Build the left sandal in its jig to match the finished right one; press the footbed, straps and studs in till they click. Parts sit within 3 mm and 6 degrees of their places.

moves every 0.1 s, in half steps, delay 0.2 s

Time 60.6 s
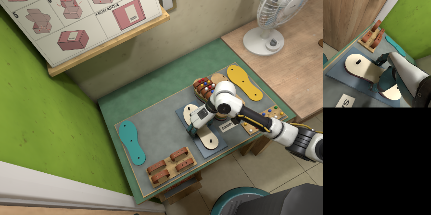C561 R512714332498600501411499455071t515504624i524590626m507589626r490541564l478540557e596684301

R501442497r500500502l501500501
R501446497r500499501
R501464497r500499501
Rl500499501
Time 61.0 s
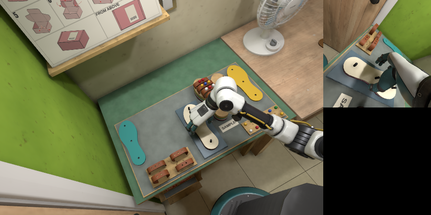C561 R512705332498600502411499455071t515504624i524590626m507589626r490541566l479540559e595683304

hold
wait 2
R501496497
R501492497i500501500m500501500
R501476497
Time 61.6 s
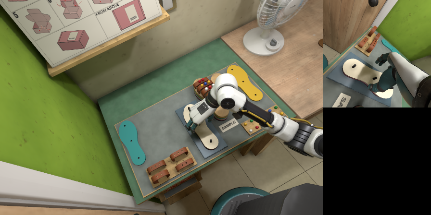C561 R512703332498600501411499455071t515504624i524590626m507589626r490540566l479539560e595682305

R499462498
R499468498
hold
hold
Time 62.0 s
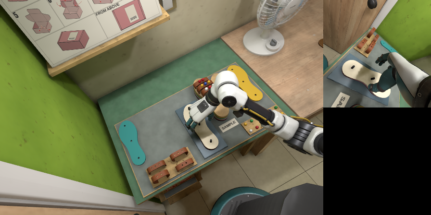C561 R512698333498600502411499455072t515504624i524590626m507590626r490540566l479539560e594681306

R501496497
hold
B503503498
B510510494
B520521488
B531531482
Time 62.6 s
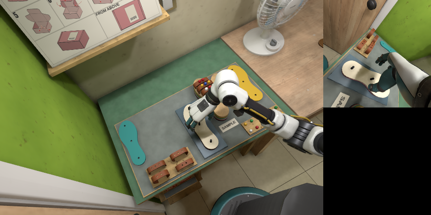C561 R512698333498600501411499455072t515504624i524590626m507590626r490540566l479539560e593681306

B539539478
B542542476
R496500501 B541541476
B537537478
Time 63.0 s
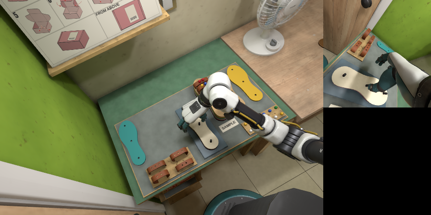C561 R502698331498600502409499459072t515504624i524590626m507590626r490540566l479539560e581681300

B529529483
B519520488
B508508495
hold
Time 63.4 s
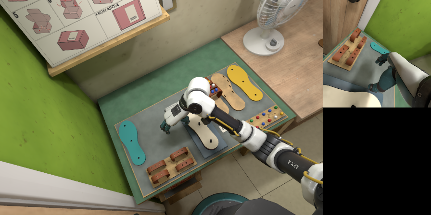C561 R485698330499600502406500465072t515504624i524590626m507590626r490540566l479539560e565681295

hold
hold
hold
hold
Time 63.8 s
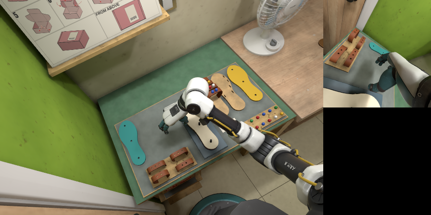C561 R486698330498600502406499466072t515504624i524590626m507590626r490540566l479539560e565681295

hold
hold
hold
hold
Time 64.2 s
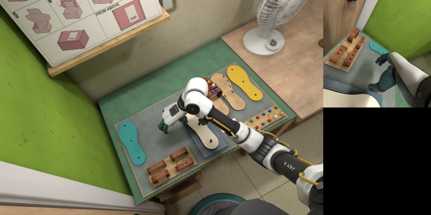C561 R485698330499600502406499466072t515504624i524590626m507590626r490540566l479539560e564681294

hold
R473498492500498500500
R442498486500496500500
R413498481500494500500
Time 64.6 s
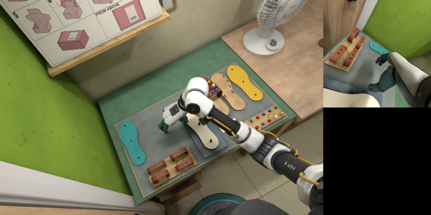C561 R485698330499600502406499466072t515504624i524590626m507590626r490540566l479539560e562681294

R401498477499494498500
R392500475499492498500
R392498475500492500500
R392498475500492500500
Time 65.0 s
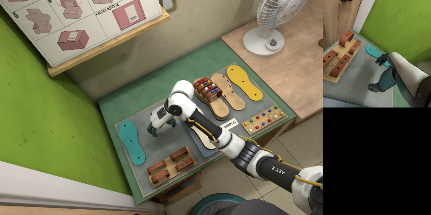C561 R468698326499600500407499462072t515504624i524590626m507590626r490540566l479539560e539679287

R394498474500492500500
R395506476501492502500
R402514479501492502500
R428528483
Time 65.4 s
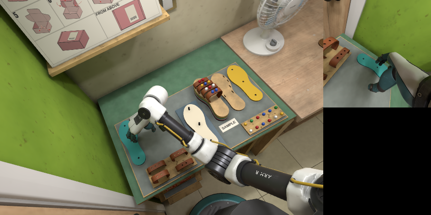C561 R446699322500600499410499457072t515504624i524590626m507590626r490540566l479539560e520669283

R456534488
R484528494
hold
hold
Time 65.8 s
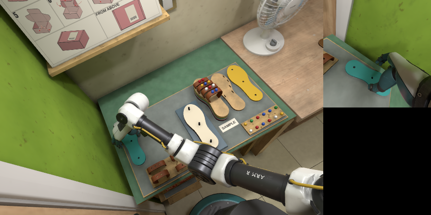C561 R433705319500600499411499454072t515504624i524590626m507590626r490540566l479539560e512662282

hold
hold
R496524498
R496552498
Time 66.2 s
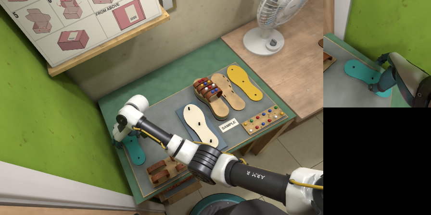C561 R433706319499600499411499454072t515504624i524590626m507590626r490540566l479539560e513663282

R498566497500502500500
R499556498t500505500i500496500m500495500
R501536497
R502518499i500496500m500495500
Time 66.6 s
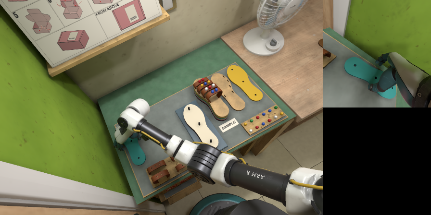C561 R432715319499600499411499455072t515504624i524590626m507590626r490540566l479539560e512662282

R501506497t500504500i500496500m500495500
R501502497502500499500t500504500i500496500m500495500
Ri500496500m500495500
Rt500504500i500496500m500495500
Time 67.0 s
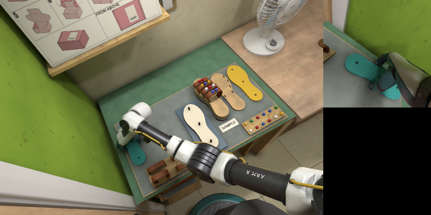C561 R432720320499600500411499455062t516508624i524585626m507585626r490540566l479539560e512661283

Rt500505500i500495500m500495500
Ri500495500m499495500
Rt499500500i500499500m499494500
Rt499501500i500499500m499499500
Rt500508500i500496500m500496499r500500499l500501499
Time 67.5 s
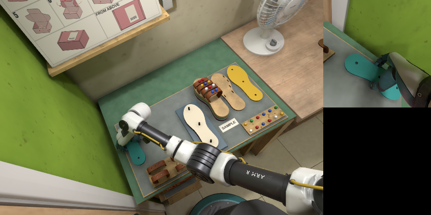C561 R431720319499600500411499455056t515509624i524580626m506582626r490540566l479539560e512661283

Rt501516499i499493499m500494498r500500497l501500497
Rt501519498i499491499m500491498
Rr500500497l501501497
Rt500519498i499490499m500491499r500500497l501500497
R502502496
Rr500500497l500500498
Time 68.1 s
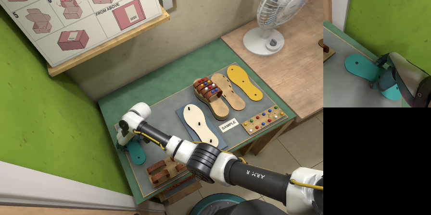C561 R432720320499600500411500455054t516511624i523579626m507581625r490540563l479539556e512661283

hold
Rr500500497l500500498
R502496496t500516498i500492499m500493499l500501498
R502486496t500515499i500493499m500494499r499501498
R502474496t500513499i500494499l500501499
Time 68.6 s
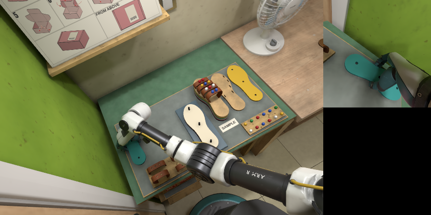C561 R432720320499600500411499455053t516511625i523578626m507580625r491540559l479539553e512661283

R505464497t500512499m499494499r499501499l500501499
R509454496m499495499r500501499
R513438498t501511499i499495499l500501499
R528426503r500501499
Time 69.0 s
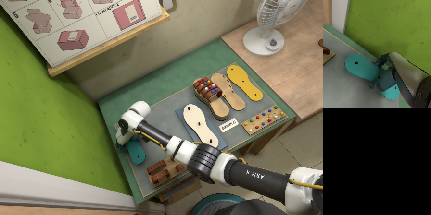C561 R432715320499600500411499455054t515511625i524578625m507581626r490541557l479541552e513663282

R553422508r500501499
R579438510i500495500r500502499
R597464512t500510499m500496499
R608486515
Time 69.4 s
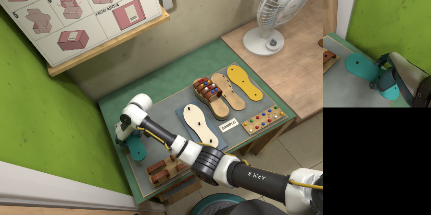C561 R440701321499600500411499455054t515511625i523579625m506581626r490542556l478542551e519669282

R611496515500500500500
R612498517m500495499
R611498515
R611498515
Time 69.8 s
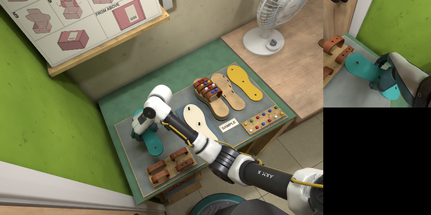C561 R461699324498600501411499455054t515511624i524579625m506581625r490543556l478542551e537678286

R612500517500500500500
R612498517
R614498516
R608496515500500500500
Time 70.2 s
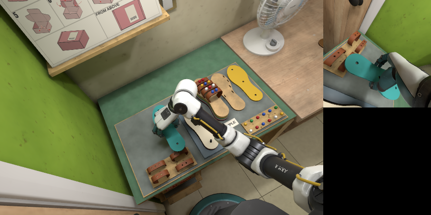C561 R483699328498600501411499455054t515511624i524579625m507581625r490543556l478542551e564680295

R603498513
R589500511
R568506508
R539508505
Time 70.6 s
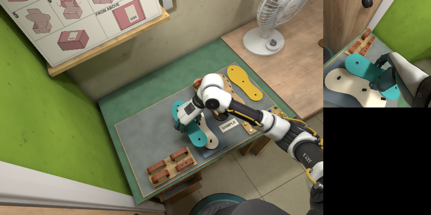C561 R505699331498600502411499455054t515511624i524579625m507581625r490543556l478542551e596666306

R516506502
hold
hold
hold
